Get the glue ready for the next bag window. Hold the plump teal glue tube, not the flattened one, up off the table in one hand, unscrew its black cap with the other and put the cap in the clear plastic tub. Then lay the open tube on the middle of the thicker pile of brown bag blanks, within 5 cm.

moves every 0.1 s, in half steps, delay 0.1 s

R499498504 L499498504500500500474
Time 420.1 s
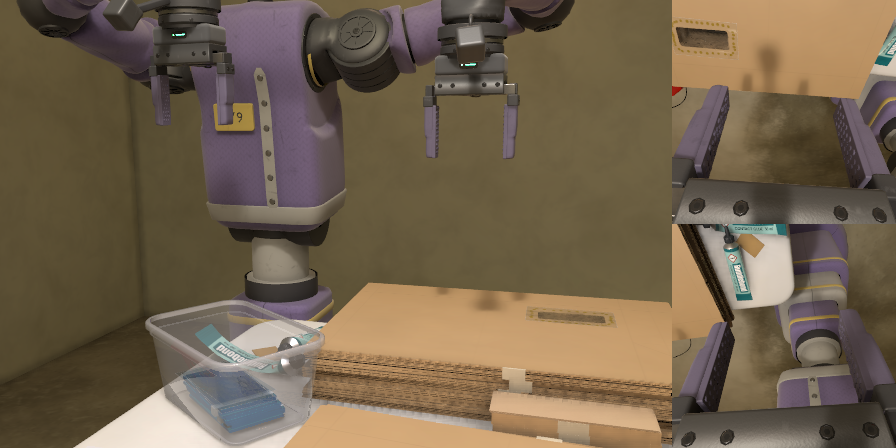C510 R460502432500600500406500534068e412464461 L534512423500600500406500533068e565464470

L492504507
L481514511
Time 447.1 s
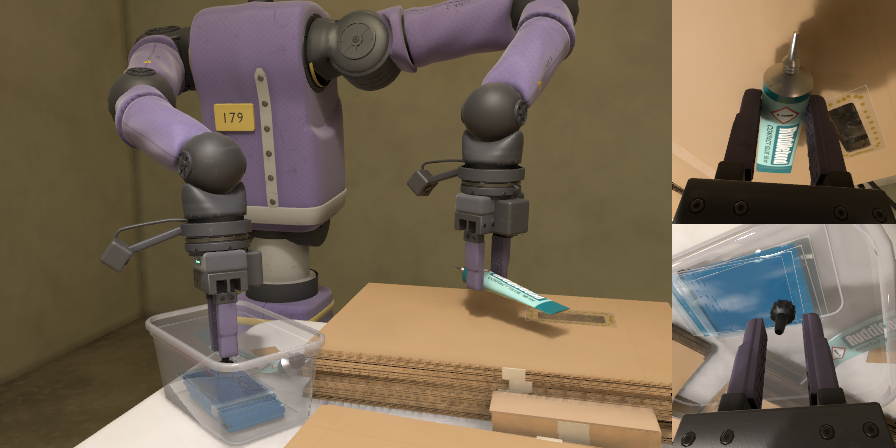C510 R470556407504599487459513590023e435493458 L540549427499600501581500558028e564470466

R496430515 L500522503
R490426528 L499518502
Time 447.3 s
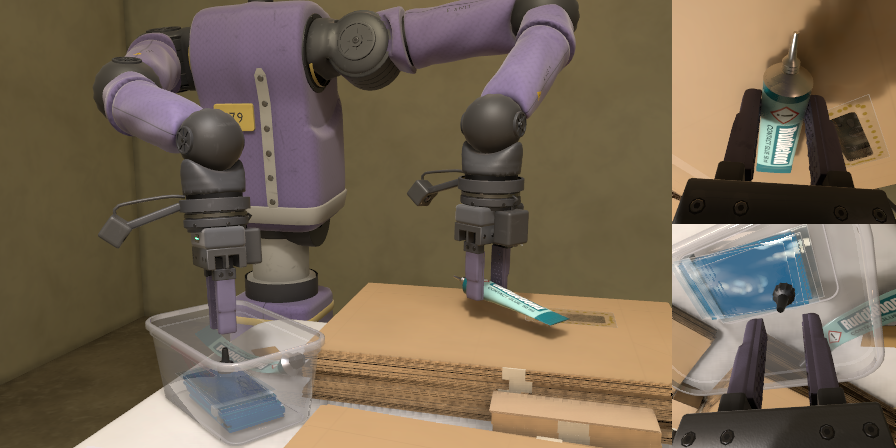C510 R470549408504599487459513590023e431489457 L540552427499600501581500558028e564472466

R486430540 L500512503
R484444541 L499508504
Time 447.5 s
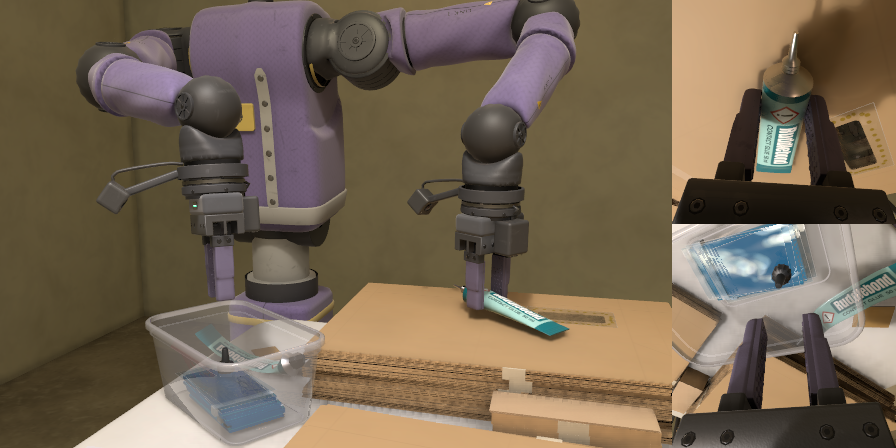C510 R469541411504599487459513590023e425484457 L540554427499600501581500558028e565473465

R487460536 L499504504500502500516
R492478522
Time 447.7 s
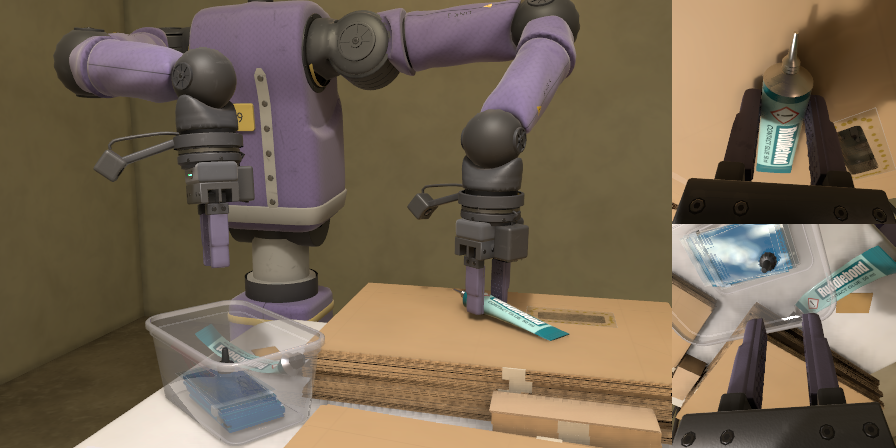C510 R467536415504599487459514590023e421481457 L540555427499600501581500558028e564474465

L499498502
hold
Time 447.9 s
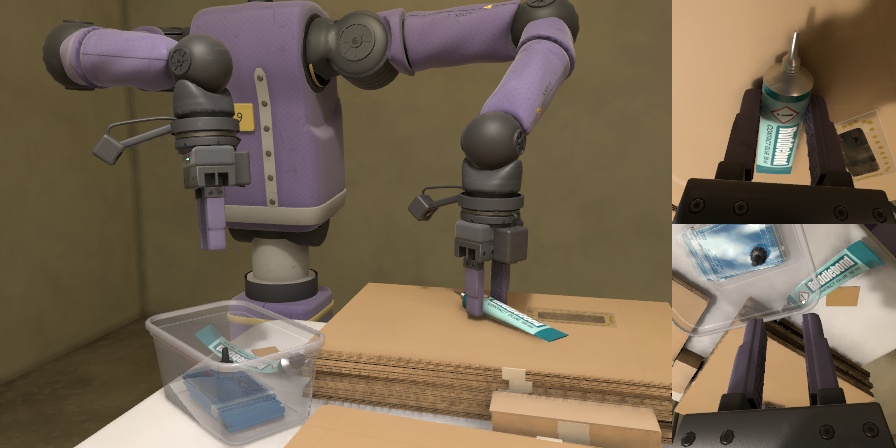C510 R466534417504599487459513590023e420481457 L540555427499600501582500558035e564474465

hold
hold
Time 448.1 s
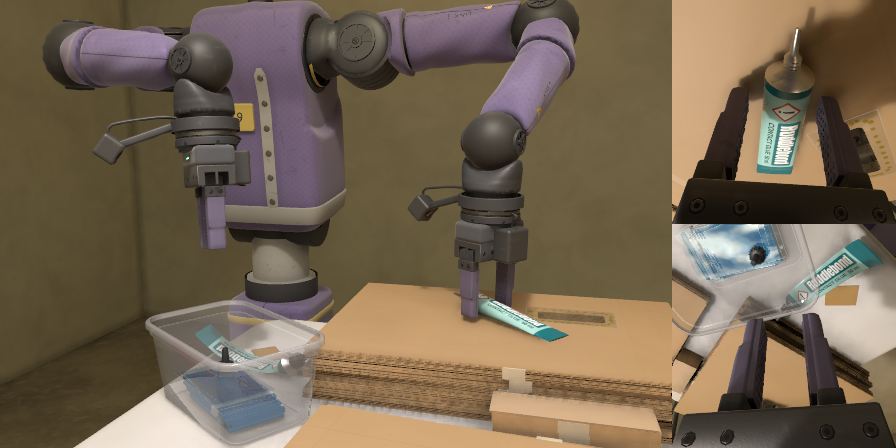C510 R467534416504599488459513590023e420481457 L540555427499600501582500558044e564474465

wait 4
R500500500
hold
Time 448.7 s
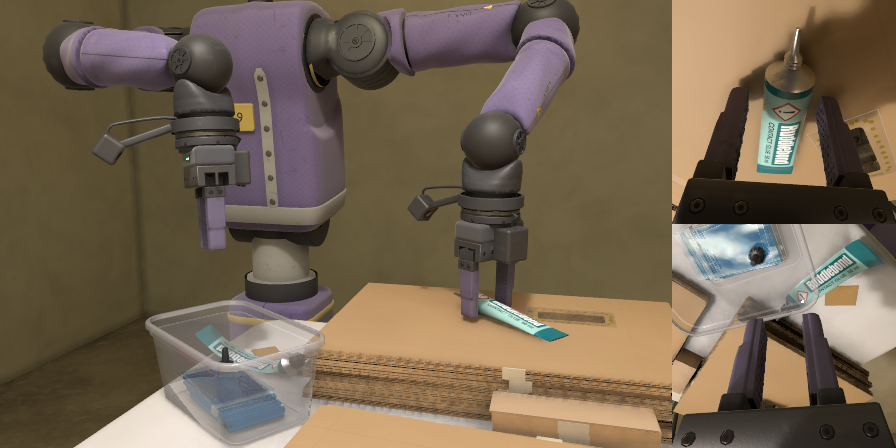C510 R467534416504599488459513590023e420481457 L540555427499600501582500558044e564474465

R500500503
hold
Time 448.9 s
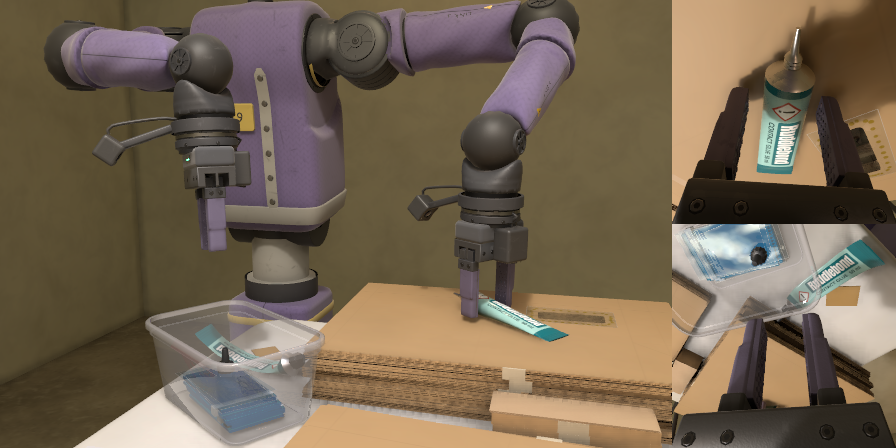C510 R467534416504599488459513590023e421481457 L540555427499600501582500558044e564474465

hold
R497498503500500500540 L500488503
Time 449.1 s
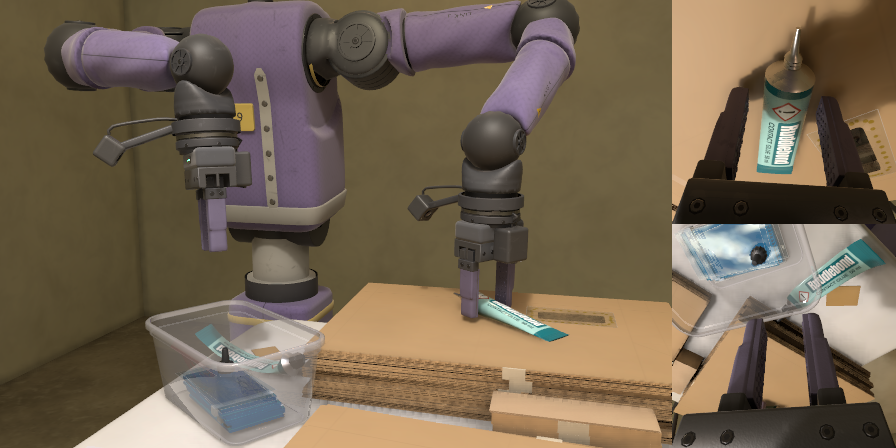C510 R467535416504599488459513590023e421481457 L540555427499600501582500558044e564474465

R497498503500500500540 L499472504498500499524
R499498504500500500540 L497452507
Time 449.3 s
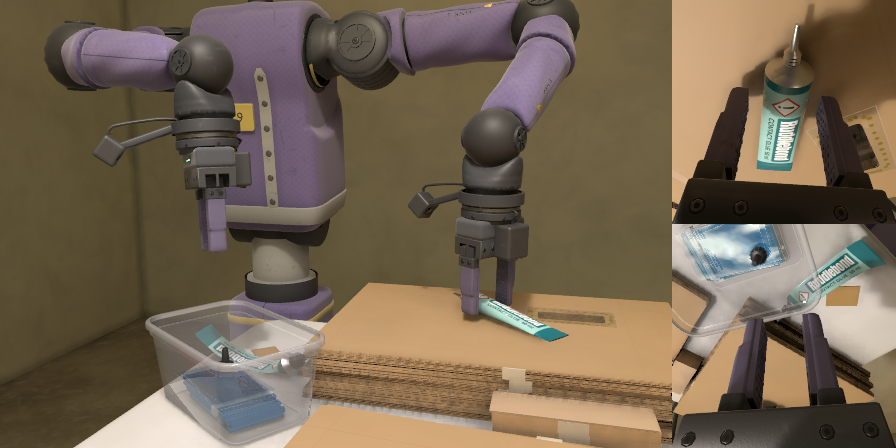C510 R467535416504599488459513590023e421481457 L540554427499600501582500558044e564474465

R499498504500500500540 L494436513
R499498504498500499528 L488426524e500454526
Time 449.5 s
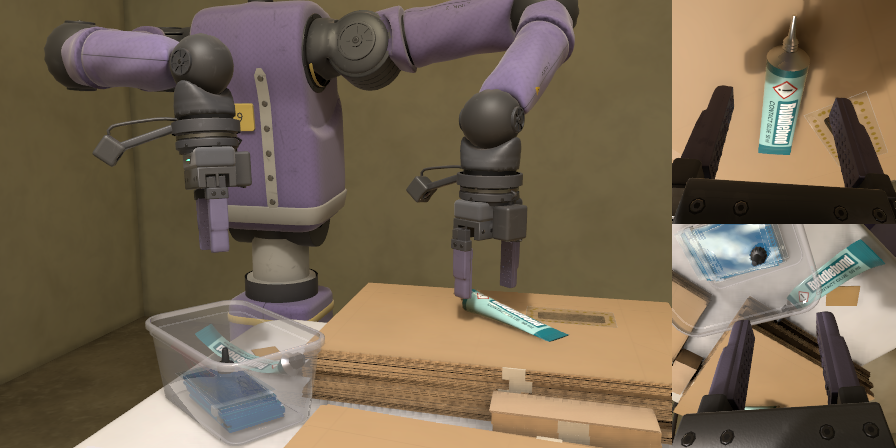C510 R467534416504599488459513590054e421481457 L540546428500600501582500558068e564466468

L486428533
R497498503500500500500 L486444530
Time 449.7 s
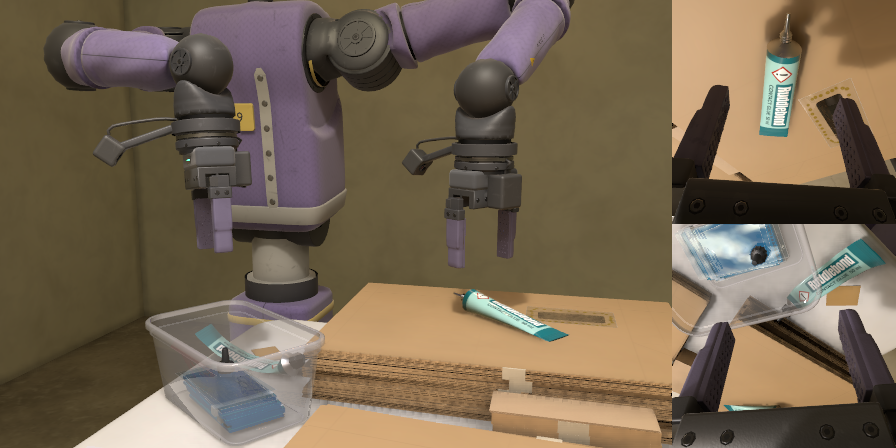C510 R467534416504599487459513590068e421481457 L539539430500600500582500558068e564463470

R499498502 L490464522
L494482513
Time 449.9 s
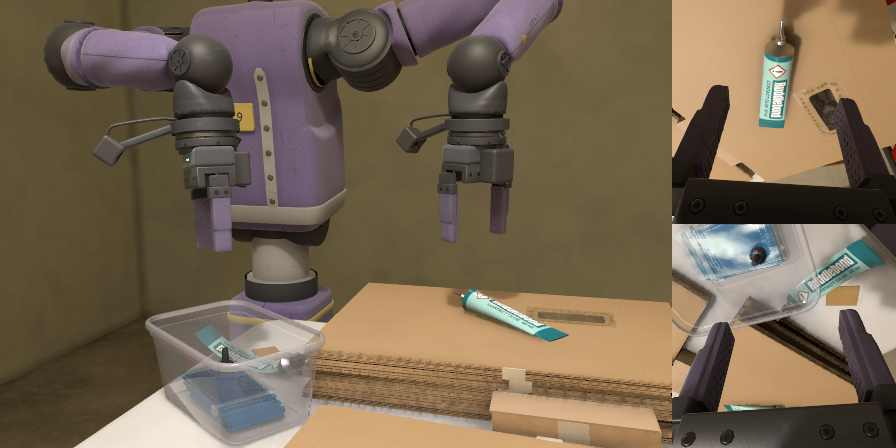C510 R467534416504599488459513590068e421481457 L537534433500600500582500558068e563457474

hold
hold
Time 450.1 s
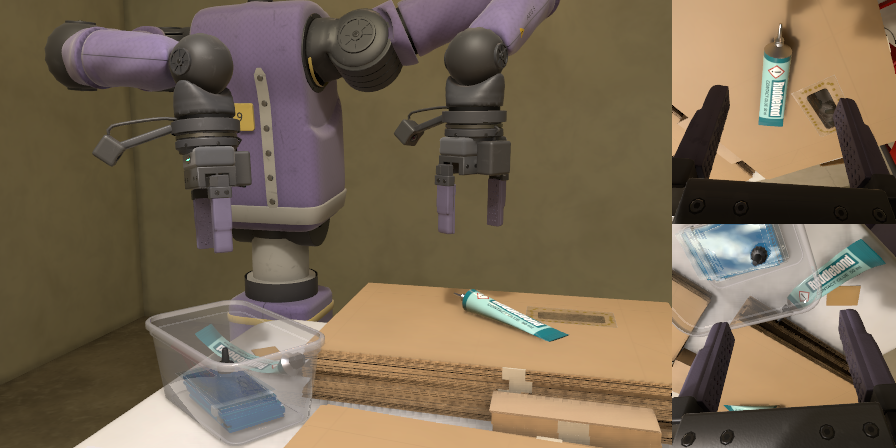C510 R467534416504599488459513590068e421481457 L537533434500600501582500558068e563456475

hold
hold
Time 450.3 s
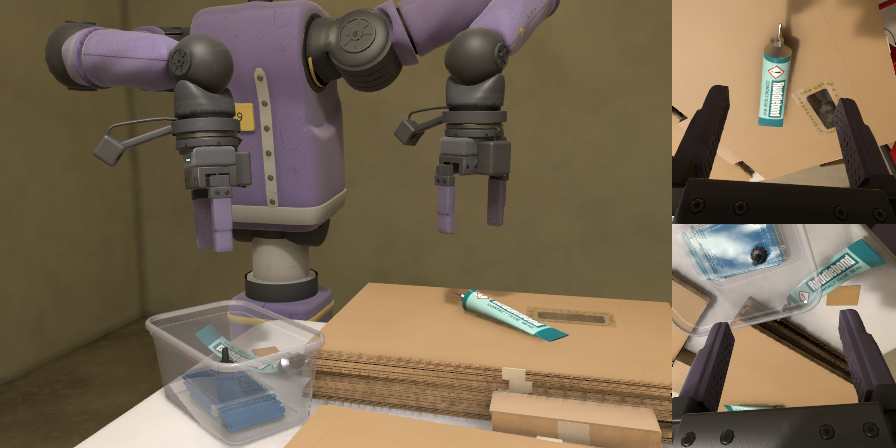C510 R467534416504599488459513590068e421481457 L537533434499600501582500558068e563456475

hold
hold
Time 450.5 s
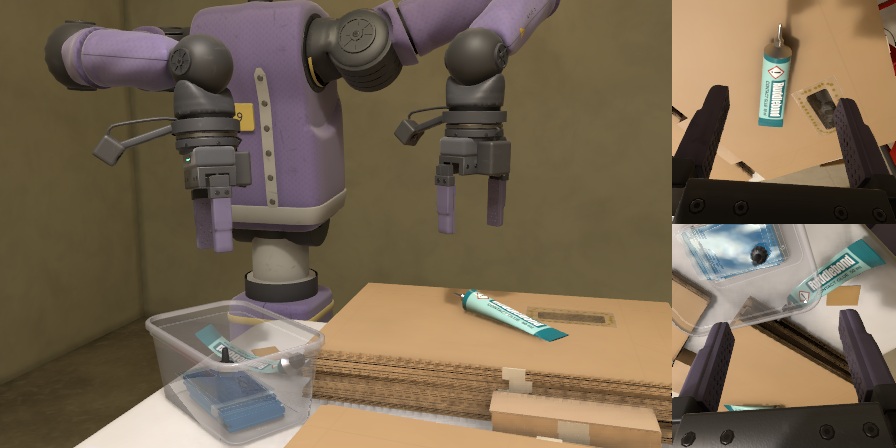C510 R467534416504599488459513590068e421481457 L537533434499600501582500558068e563456474

hold
hold
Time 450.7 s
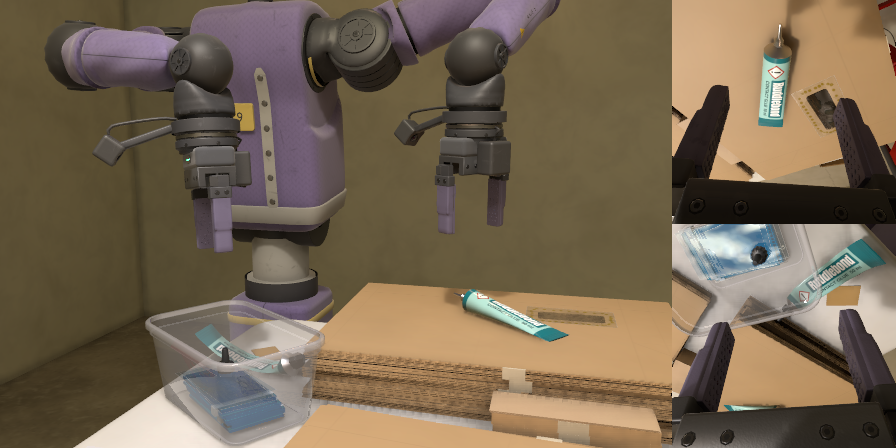C510 R467534416504599488459513590068e421481457 L537533434499600501582500558068e563456474

done
